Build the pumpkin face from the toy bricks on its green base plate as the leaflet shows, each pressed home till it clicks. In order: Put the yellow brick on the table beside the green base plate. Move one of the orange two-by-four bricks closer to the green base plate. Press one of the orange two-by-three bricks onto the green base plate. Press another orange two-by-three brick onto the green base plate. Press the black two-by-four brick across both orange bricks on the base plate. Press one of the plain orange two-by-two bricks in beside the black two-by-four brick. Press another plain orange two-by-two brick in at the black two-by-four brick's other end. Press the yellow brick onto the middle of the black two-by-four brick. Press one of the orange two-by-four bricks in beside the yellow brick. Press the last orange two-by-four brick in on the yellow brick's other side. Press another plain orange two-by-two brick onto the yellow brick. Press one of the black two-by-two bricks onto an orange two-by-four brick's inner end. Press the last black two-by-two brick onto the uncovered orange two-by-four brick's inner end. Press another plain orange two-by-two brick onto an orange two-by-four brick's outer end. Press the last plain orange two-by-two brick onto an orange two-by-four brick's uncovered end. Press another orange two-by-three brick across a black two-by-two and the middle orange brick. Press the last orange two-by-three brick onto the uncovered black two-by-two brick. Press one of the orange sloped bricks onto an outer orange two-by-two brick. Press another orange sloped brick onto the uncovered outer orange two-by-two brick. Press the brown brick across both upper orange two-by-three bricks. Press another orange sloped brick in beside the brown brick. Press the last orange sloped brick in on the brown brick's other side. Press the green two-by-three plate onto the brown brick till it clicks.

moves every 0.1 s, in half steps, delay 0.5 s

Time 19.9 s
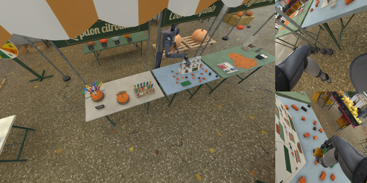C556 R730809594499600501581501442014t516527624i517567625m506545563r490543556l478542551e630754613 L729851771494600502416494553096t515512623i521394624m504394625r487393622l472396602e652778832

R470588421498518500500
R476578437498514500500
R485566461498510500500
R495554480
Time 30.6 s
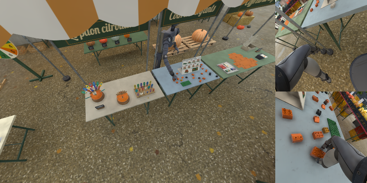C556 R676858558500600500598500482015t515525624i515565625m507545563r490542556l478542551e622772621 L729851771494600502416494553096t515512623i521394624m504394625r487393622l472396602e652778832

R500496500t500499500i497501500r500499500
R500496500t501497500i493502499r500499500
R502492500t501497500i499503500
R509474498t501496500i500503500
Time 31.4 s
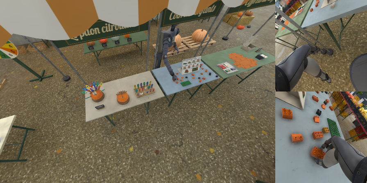C556 R676857558500600500598500482019t514522624i515568625m507545563r490542556l478542551e622771621 L729851771494600502416494553096t515512623i521394624m504394625r487393622l472396602e652778832

R614432464r500500504l500500503
R616428487t500501500m500501502l500500502
R606422512r500500502e542460488
R581426538m500500501l500500501
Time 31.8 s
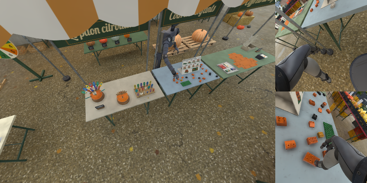C556 R686845554500600500598500482032t515514624i515579625m507543570r490541561l478540554e626766618 L729851771495600502416495553096t515512623i521394624m504394625r487393622l472396602e652778832

R558434559l500500501
R547438575
R547432592l501499501
R548428606l501499501
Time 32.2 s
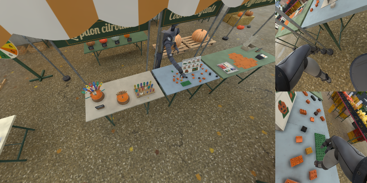C556 R707832550500600501598501482033t515514624i515579625m506544573r490541565l478540558e643763616 L729851771494600502416494553096t515512623i521394624m504394625r487393622l472396602e652778832

R546426614
R546424614e485468494
R545424612e499468494
R547426612e512474495
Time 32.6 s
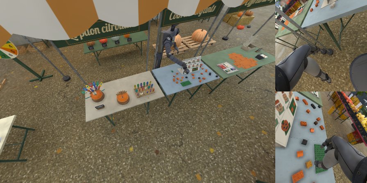C556 R721816565499600500598500482032t515514624i515579625m506543574r490541566l478540559e634754613 L729851771494600502416494553096t515512623i521394624m504394625r487393622l472396602e652778832

R547426612e522476495
R547426612
R547426610
R545426610
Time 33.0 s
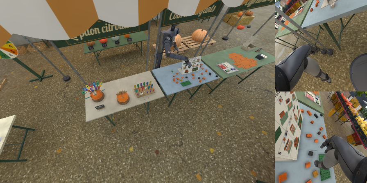C556 R729802586500600499598500482032t515514624i515579625m506543574r490541566l479539559e629748612 L729851771494600502416494553096t515512623i521394624m504394625r487393622l472396602e652778832

R545424610
R545428612
R541436617e578468509
R532454623500502500500 Le497502495
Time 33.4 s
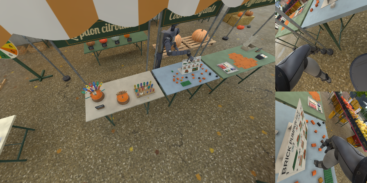C556 R739786610500600500598500482032t515514624i515579625m506543574r490541566l479539559e634743611 L729851771494600502416494553096t515512623i521394624m504394625r487393622l472396602e652778832

R514488629
R493524628
R472562615
R461582600
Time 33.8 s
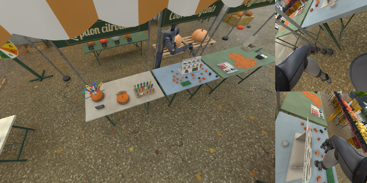C556 R749769637500600500598500482032t515514624i515579625m506543574r490541566l479539559e652737612 L729851771494600502416494553096t515512623i521394624m504394625r487393622l472396602e652778832

R455592592
R456590586502500500500
R461580575
R468566562
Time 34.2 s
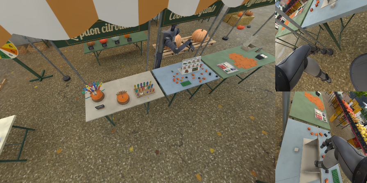C556 R748773663500600499598500481032t515514624i515579625m506543574r490541566l479539559e664737615 L729851771494600502416494553096t515512623i521394624m504394625r487393622l472396602e652778831

R475552550
R483536535
R491518518
hold
